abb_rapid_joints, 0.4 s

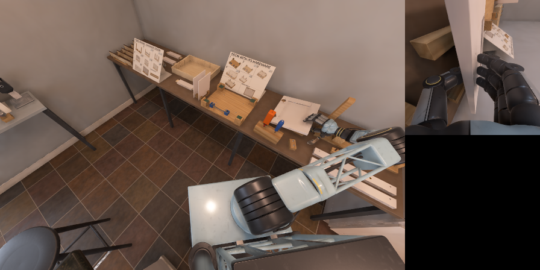R joints 78 79 18 57 -127 -73 49, 585 -677 90, 83 44 -35, 30 17 94, 14, tips 0 -19 174, 30 17 177, 0 18 177, -30 19 177. Torso joints 563. Base. Head -8 56. Camera 11 192 922, 56 -7 -83, -13 -99 0
MoveAbsJ [78.2,79.3,18.2,57.4,-127.1,-72.7,49.0], vmax, fine, tool0;
g_MoveTo 14.2;
Set_thumb [0.0,-19.4,173.8];
Set_index [30.3,17.0,177.0];
Set_middle [0.0,18.2,177.0];
Set_ring [-30.3,19.4,176.5];
Set_torso [562.7];
Set_base [0.0,0.0,0.0];
Set_head [-7.6,55.9];

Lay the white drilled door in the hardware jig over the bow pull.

MoveAbsJ [80.3,79.0,22.9,58.1,-122.9,-78.2,48.7], vmax, fine, tool0;
g_MoveTo 0.3;
Set_thumb [0.0,7.2,160.4];
Set_index [30.3,4.5,171.4];
Set_middle [0.0,5.1,172.2];
Set_ring [-30.3,5.3,171.3];
